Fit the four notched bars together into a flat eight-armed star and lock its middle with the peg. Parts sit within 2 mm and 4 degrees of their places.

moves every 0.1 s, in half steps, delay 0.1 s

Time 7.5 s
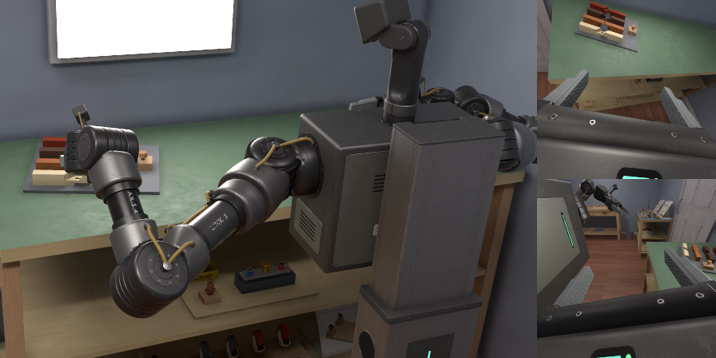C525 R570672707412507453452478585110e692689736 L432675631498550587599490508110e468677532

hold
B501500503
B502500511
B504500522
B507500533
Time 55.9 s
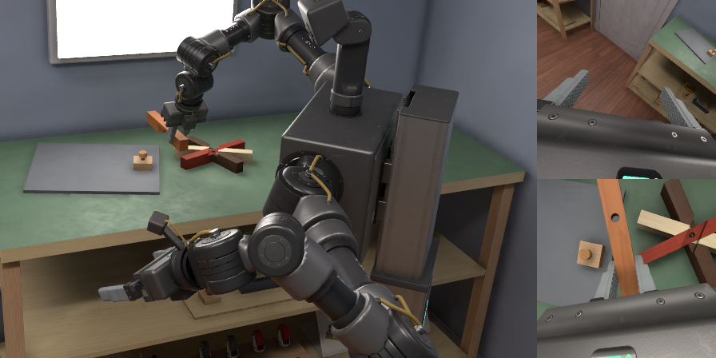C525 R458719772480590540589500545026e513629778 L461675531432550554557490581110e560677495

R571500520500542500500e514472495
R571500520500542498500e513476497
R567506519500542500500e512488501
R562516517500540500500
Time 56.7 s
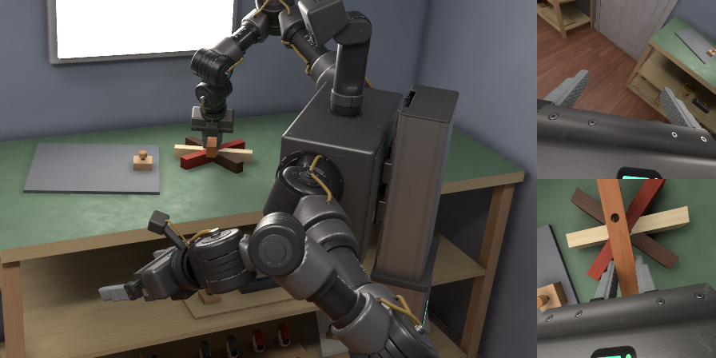C525 R479728778500590544600500500026e515630780 L461675531432550554557490581110e560677494

R500516500
hold
hold
hold
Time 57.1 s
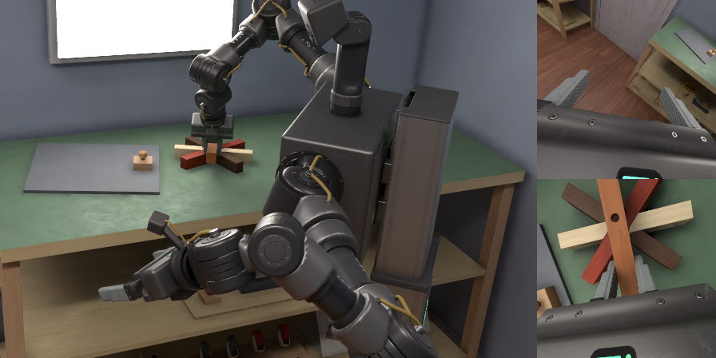C525 R479730778500590544600500500026e514632780 L461675531432550554557490581110e560677494

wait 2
R502502500
R502506500
R502510500
R500510500
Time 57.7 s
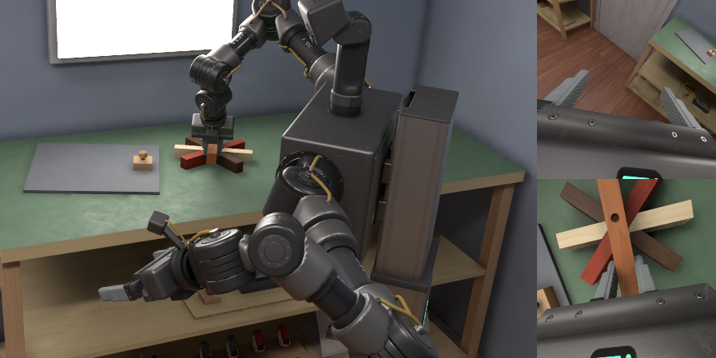C525 R480731778500590544600500500026e514633781 L461675531432550554557490581110e560677494

R500510500
R500510500
R500510500
R500510500
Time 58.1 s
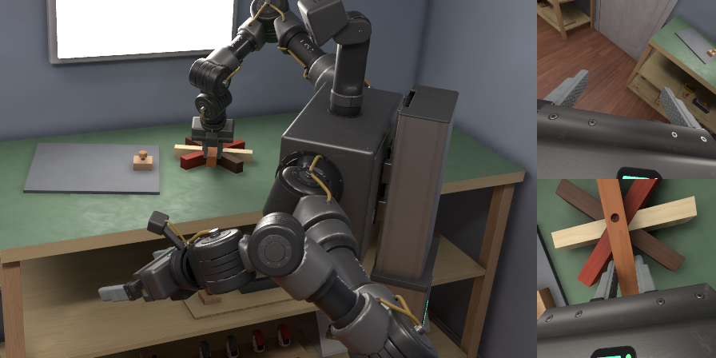C525 R480733778500590544600500500026e513634781 L461675531432550554557490581110e560677494

R500510500
R500510500
R500510500
R500510500
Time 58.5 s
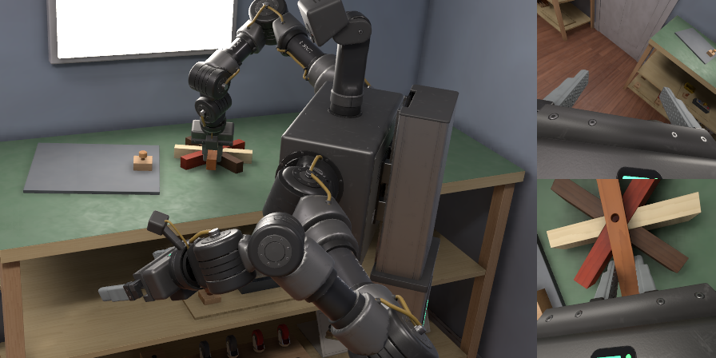C525 R480735778500590544600500500026e512636781 L461675531432550554557490581110e560677494

R500510502
R500512500
R500512500
R500510500
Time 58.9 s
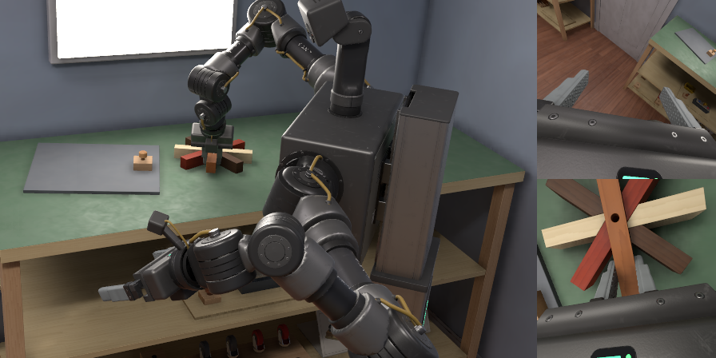C525 R480738778500590544600500500026e511637781 L461675531432550554557490581110e560677494

R500510500
R500508500
hold
hold
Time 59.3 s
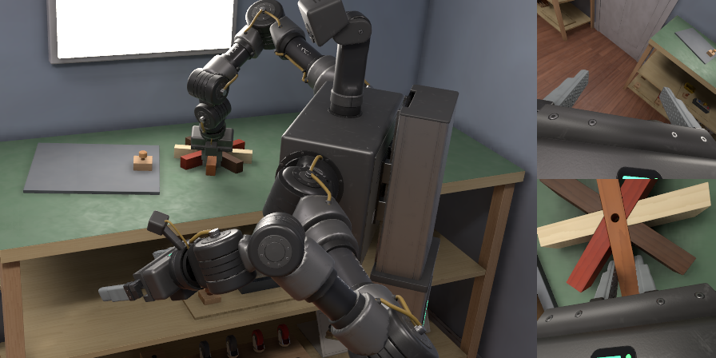C525 R480739778500590544600500500026e511638781 L461675531432550554557490581110e560677494

R500502500500502500510
hold
hold
hold
hold
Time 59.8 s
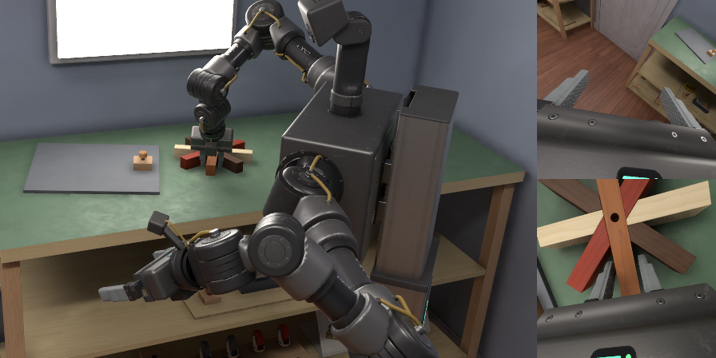C525 R480739778501590544600500499036e511639781 L461675531432550554557490581110e560677494

hold
R502482500e505482497
R500462500500498500500e511468497
R494432499500492500500e525450498
R486414497500484500509e533444498
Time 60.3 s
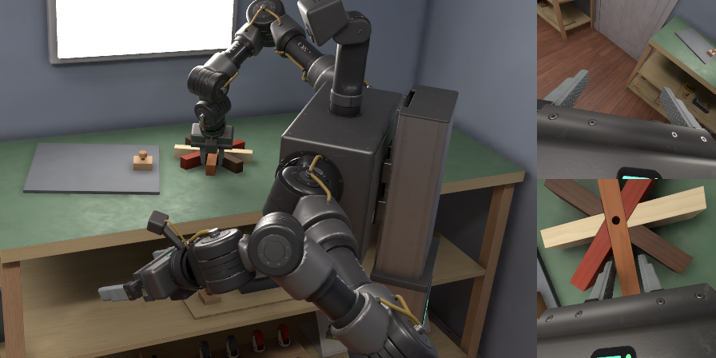C525 R480735778500590544600500500036e513633780 L461675531432550554557490581110e560677495

R465412493500474500500e527444492
R441428490498466500500e512456486
R417454486498462500500
R406478481498462500500
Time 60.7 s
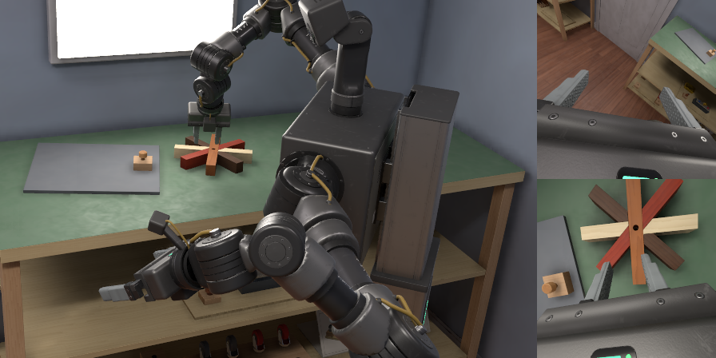C525 R471719777492590543598500519045e516624778 L461675531432550554557490581110e560677495

R398494479498462500500
R398500479498462500500
R398500479500460500500
R400502479500462502500
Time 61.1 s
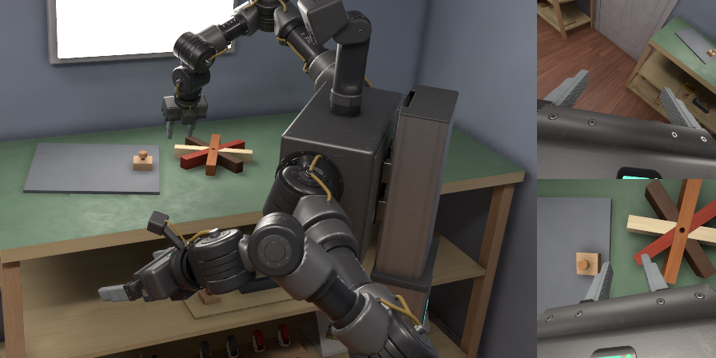C525 R449717772481591537588499547045e508626773 L461675531432550554557490581110e560677495

R406508479500464502500e465528485
R418516482498468501500e466534488
R449526490498480500500e478534497
R478528497e487528501
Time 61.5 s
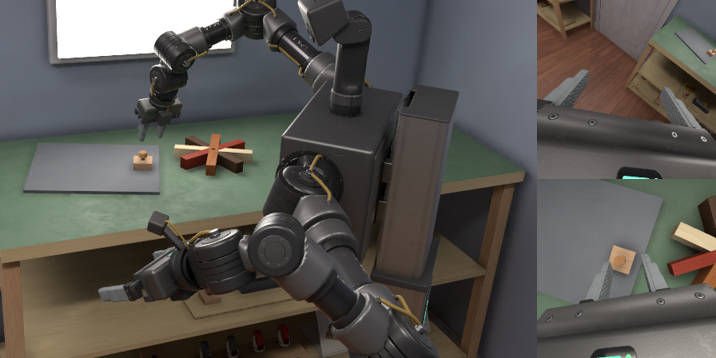C525 R434719768474591532577500563045e501632770 L461675531432550554557490581110e560677495

R496520499500498502500e497518505
Re501508504
hold
R500500500
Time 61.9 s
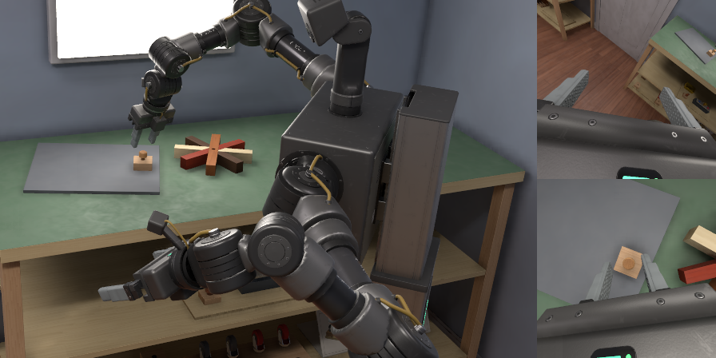C525 R433722768473591531576500565045e501634771 L461675531432550554557490581110e560677494

hold
R500504500
R500512500
R500524502
R500534502
